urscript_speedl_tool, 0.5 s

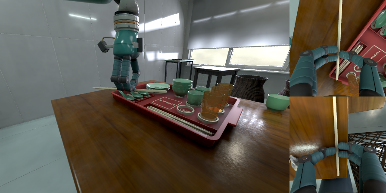R 771 206 178, 2 100 -1, 76 -1 66, 3, tips 0 -12 129, 12 8 131, -12 8 131. L -43 94 304, 0 100 0, 33 0 95, 1, tips 0 11 129, 12 -7 130, -12 -7 130. Base. Head 0 21. Camera 956, 0 35 94, 100 0 0

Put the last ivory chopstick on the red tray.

speedl(in_tool([0.001, 0.000, -0.001, 0.00, 0.00, 0.00]), a=5) # right
rq_move(255) # right
set_thumb([0.000, 0.008, -0.002]) # right
set_index([0.000, 0.003, -0.001]) # right
set_middle([0.000, -0.003, -0.002]) # right
speedl(in_tool([-0.125, 0.062, 0.035, 0.01, 0.00, 0.29]), a=5) # left
rq_move(255) # left
set_thumb([0.000, 0.000, 0.000]) # left
set_index([0.000, 0.000, 0.000]) # left
set_middle([0.000, 0.000, 0.000]) # left
set_base([0.000, 0.000, 0.000])
set_head([0.00, 0.00])
